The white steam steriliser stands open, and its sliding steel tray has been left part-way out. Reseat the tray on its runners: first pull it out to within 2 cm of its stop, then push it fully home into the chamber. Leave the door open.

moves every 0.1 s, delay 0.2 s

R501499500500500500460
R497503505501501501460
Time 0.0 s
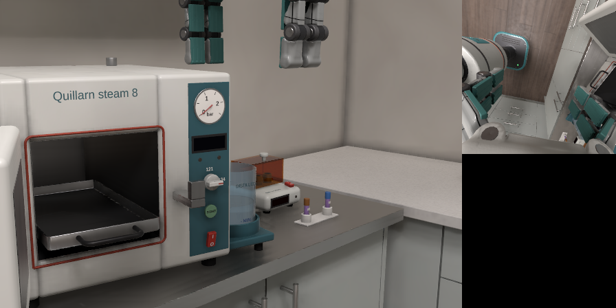C511 R500510392500600500430500572120e601419332

R490510512504502503460
R482518520507503506460
R475524527510503508460
R472528530511504508460
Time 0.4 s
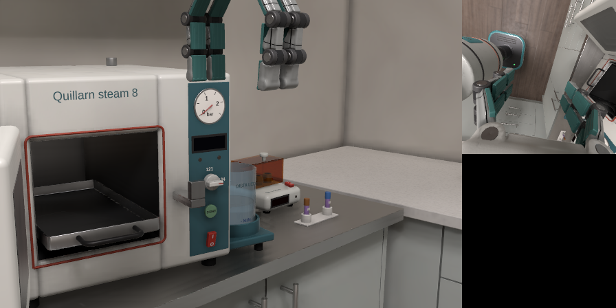C511 R497513395497600504432495573081e599419333

R471530531511505509460
R472530531511504509476
R474530531511504509500
R474530530512504509500
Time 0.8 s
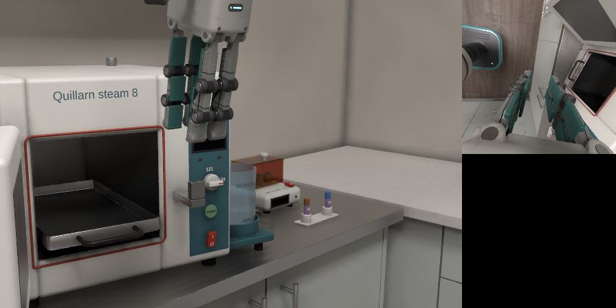C511 R484526408486597520438475575031e588417339

R475531530512504509500
R476533529511505509500
R478534528511505509500
R480533526509503508500
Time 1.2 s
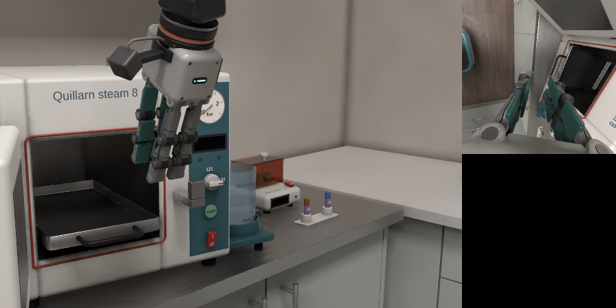C511 R471543423474588539449453572030e568419352

R484530522505502505500
R490523517502501502500
R494516512
R498509506
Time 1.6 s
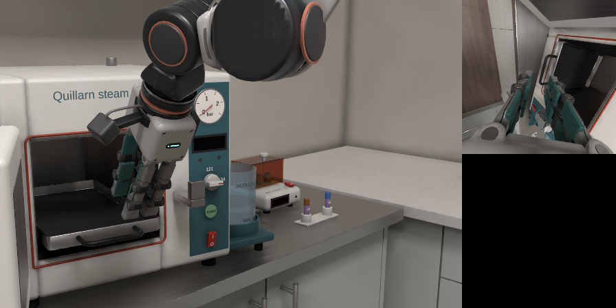C511 R464555433469582548456443569030e553423361

hold
hold
hold
R501499500
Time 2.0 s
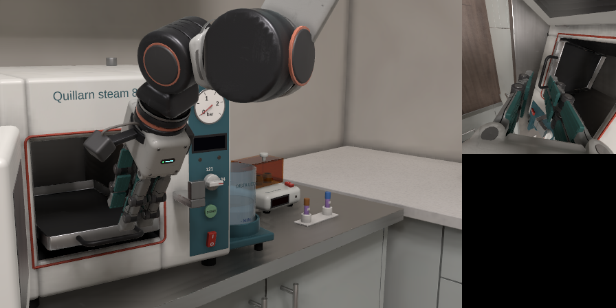C511 R462559435469582548456443569030e548426365

hold
hold
R502498500
hold
R502498500
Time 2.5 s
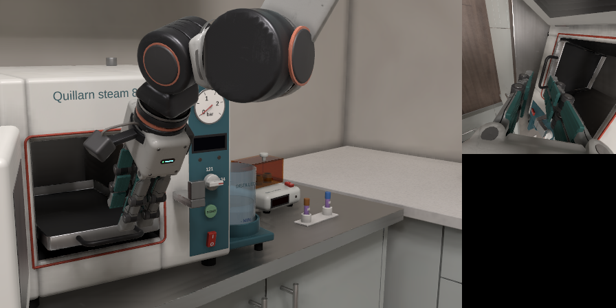C511 R462559435469582548456443569030e547426365

hold
hold
R495507507
R489517514501501500500
R486523519
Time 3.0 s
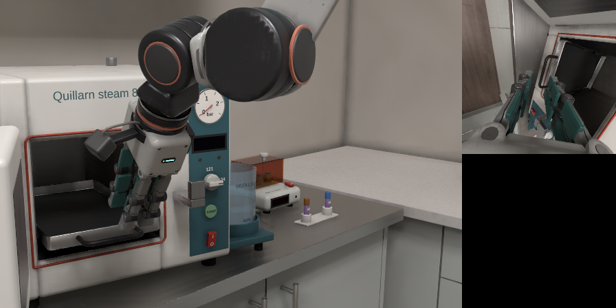C511 R462559435469582548456443569030e548426365

R487523518
R492519514
R495514510
R498509506
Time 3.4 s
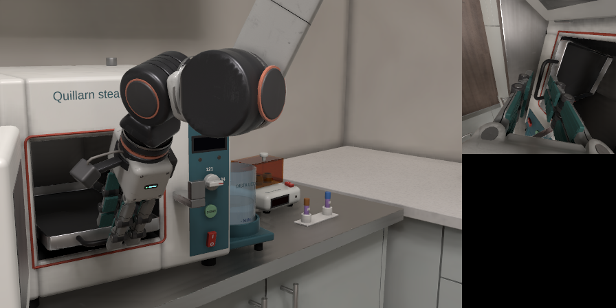C511 R456570443469582549456442569030e537433372

R499505503
R500501501
hold
R501498500499500500470
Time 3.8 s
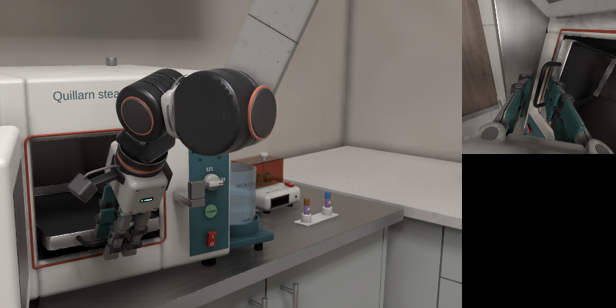C511 R454574446469582549456442569030e532437376

hold
hold
hold
hold
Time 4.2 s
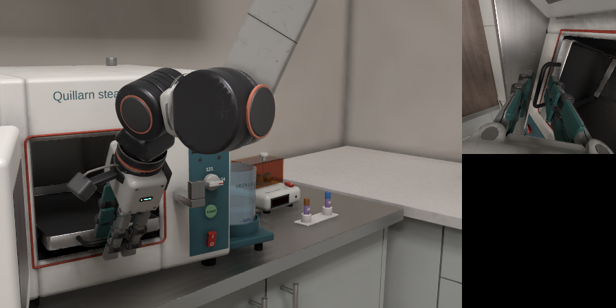C511 R454574446469582548456443570025e532437376

hold
hold
R502499500500501501500
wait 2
R508499489
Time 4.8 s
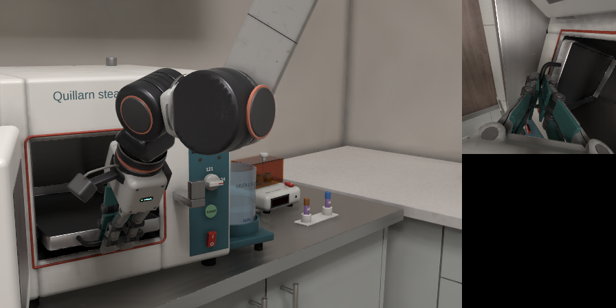C511 R454574446469582548455443569007e532437376

R515499479
R520499471
R522499468
R522499467
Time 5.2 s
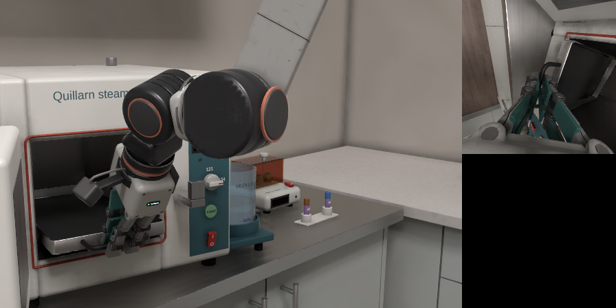C511 R458574440469582549455442569007e533435374

R522499468
R522499468
R521499469
R518499474
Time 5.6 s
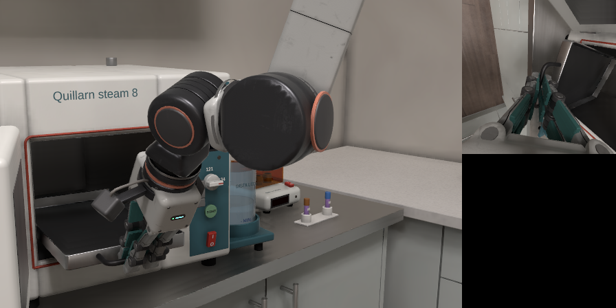C511 R467574426469582549456442568007e536432368

R514499481
R509499488
R507499492
R505499495
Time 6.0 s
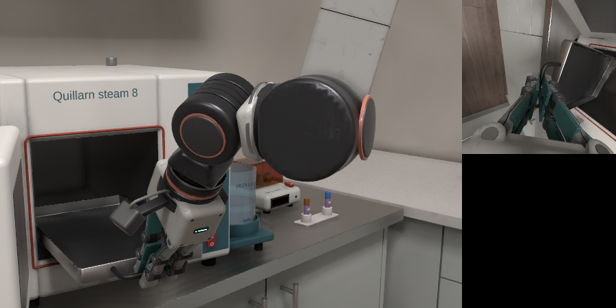C511 R474574415469582549456442568007e538430364

R504499496
hold
hold
R497499508
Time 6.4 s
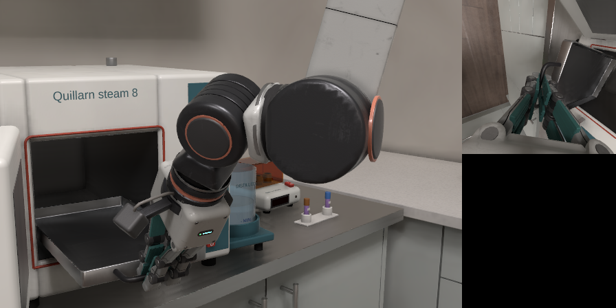C511 R474574414469582549456442568007e539429363

R489499521
R479499536
R474499543
R473499545
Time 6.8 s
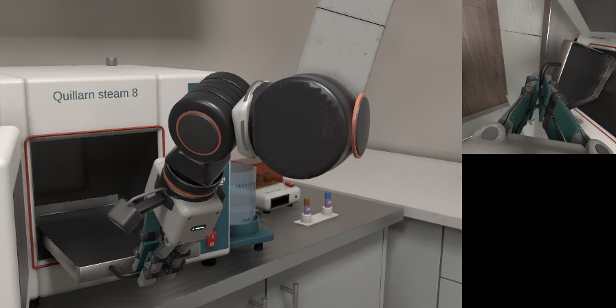C511 R471574419469582548455443569007e538430364

R474499544
R474499543
R475499543
R476499540
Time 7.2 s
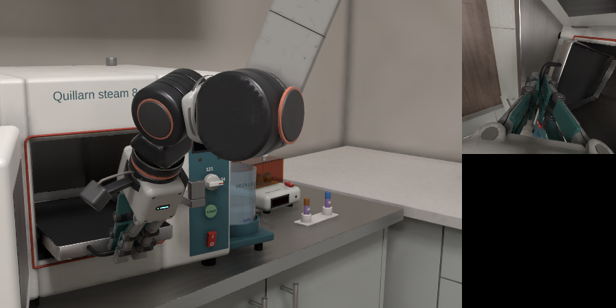C511 R459574438470582548455443569007e535434372

R479499536
R483499529
R488499521
R493499513
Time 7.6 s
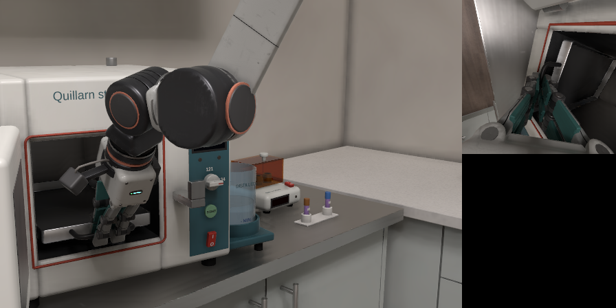C511 R449574454470582548455443569007e531439380

R496499508
R498499506
R499499504
R499499503
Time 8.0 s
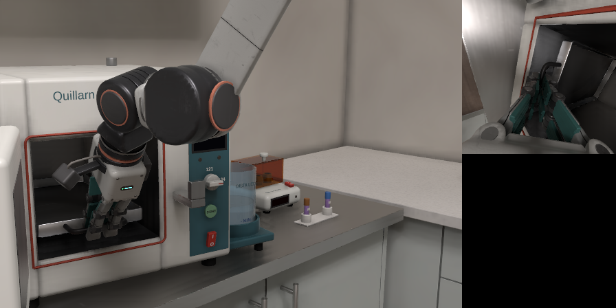C511 R445574460469582548455443569007e529442382

R500499503
R500499502
hold
hold
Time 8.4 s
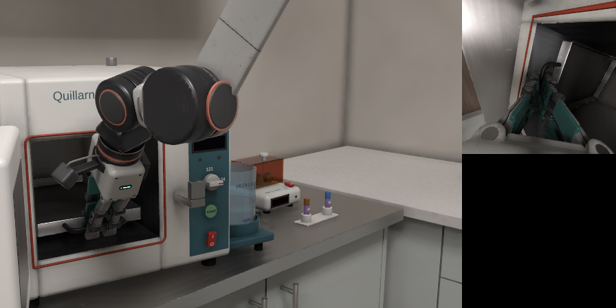C511 R445574461469582548455443569007e529442383

hold
R501499501500501501523
hold
hold
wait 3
